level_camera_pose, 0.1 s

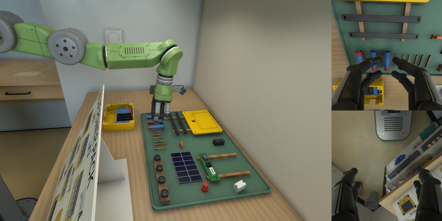R -445 275 115, 0 100 0, 54 0 84, 126, tips 18 -74 147, 18 74 147, -18 74 147, -18 -74 147. L -12 378 616, -11 99 -2, 19 0 -98, 22, tips 19 19 146, 18 -19 146, -18 -19 147, -18 20 147. Base. Camera 1237, 2 49 87, 100 -5 0
R389569279500600500554500584126t500500500i500500500m500500500r500500500 L497595404489599498519500402022t500500500i500500500m500500500r500500500 B500500500

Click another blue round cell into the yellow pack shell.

L497599404488599498519500402022
